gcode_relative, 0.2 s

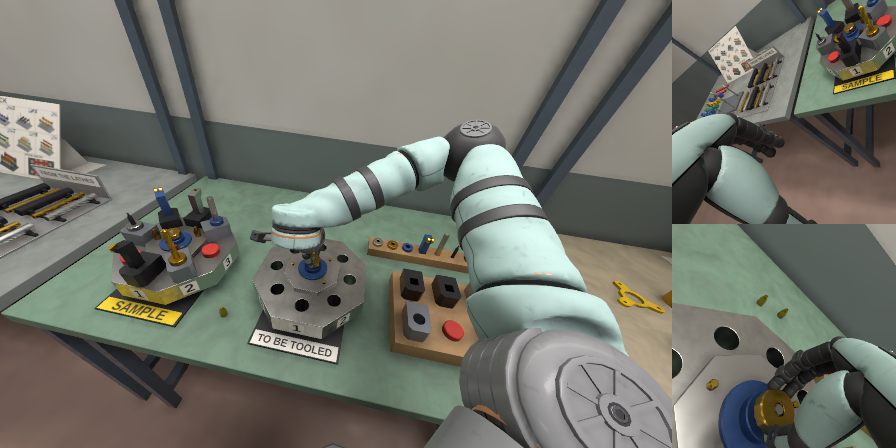R 462 -244 972, 1 0 -100, 60 -80 0, 26, tips 5 22 103, 22 57 105, 6 63 105. L 272 332 1200, 0 0 -100, -100 0 0, 81, tips 13 10 103, 18 -89 104, 3 -90 105. Base. Head -36 31. Camera 143 -49 1368, 61 -50 -61, -58 -81 9

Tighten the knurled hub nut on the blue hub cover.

T1 G91 G1 X-1.1 Y-0.4 Z0.1 A-0.1 B0.2 C-0.1 S11.4
T1 M100 (thumb) 1.6 -6.2 3.4
T1 M100 (index) 0.3 3.3 1.0
T1 M100 (middle) 0.7 3.4 1.3
T2 G91 G1 X-0.4 Y-0.4 Z0.1
